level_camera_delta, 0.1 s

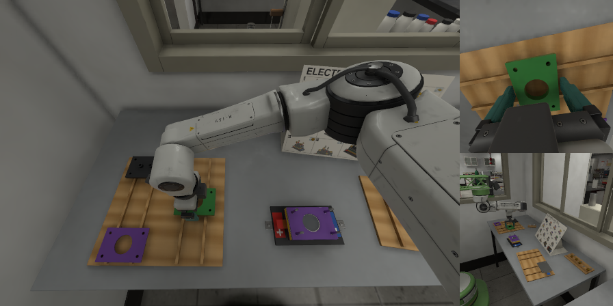R -108 498 130, 0 100 0, -1 0 -100, 94. Base. Camera 530, 0 85 52, 100 0 0

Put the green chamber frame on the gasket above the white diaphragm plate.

R500499500500500500460
